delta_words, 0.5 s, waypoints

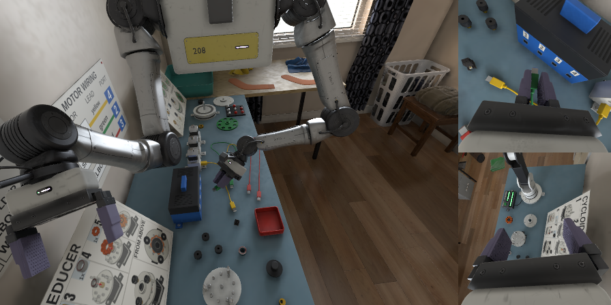R -232 294 145, 34 66 -67, -92 9 -39, 94. L -68 630 550, -64 60 -49, -61 0 79, 15. Base. Camera 1480, -3 66 75, 100 5 0

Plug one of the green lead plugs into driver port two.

R right 0 tipaway 0 L down 2 near 31 cw 21 close 15 B500500500
